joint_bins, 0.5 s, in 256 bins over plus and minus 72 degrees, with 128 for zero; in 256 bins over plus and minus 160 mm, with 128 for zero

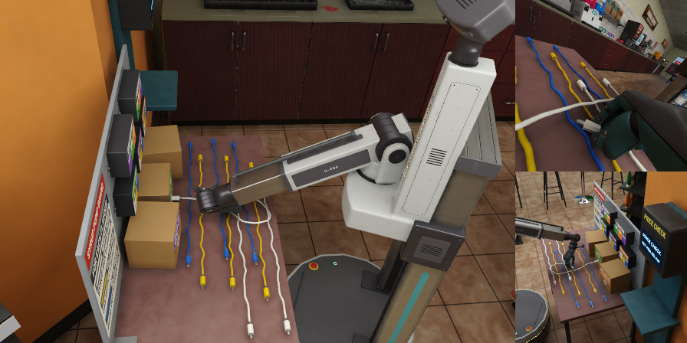R joints -23 66 157 -33 -98 156, 561 78 767, 13 -23 -96, -56 -82 12, 11, tips 15 37 121, 24 63 123, 6 62 123, -9 29 70, -16 30 60. Torso joints 707. Base. Camera 164 1272 2095, 17 -73 -66, -96 -29 6

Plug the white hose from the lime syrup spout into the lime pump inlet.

124 139 99 127 131 118 0 128 128 128 128 128 128 128 128 128 128 127 123 127 129 126 128 128 128 128
